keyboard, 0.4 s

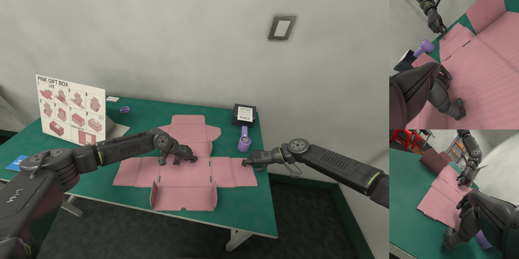R 241 589 343, -26 97 5, -95 -26 17, 31, tips 12 9 91, 13 70 91, 5 37 62, -8 34 56, -18 33 50. L -42 601 374, -4 100 0, -98 -4 -17, 32, tips 13 -8 91, 13 -68 91, 5 -37 63, -8 -34 56, -18 -33 50. Base. Camera 602, 0 71 70, 100 0 0

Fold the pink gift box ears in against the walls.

R> a14 f5 L> thumb -1 -1 0 index 0 -2 1
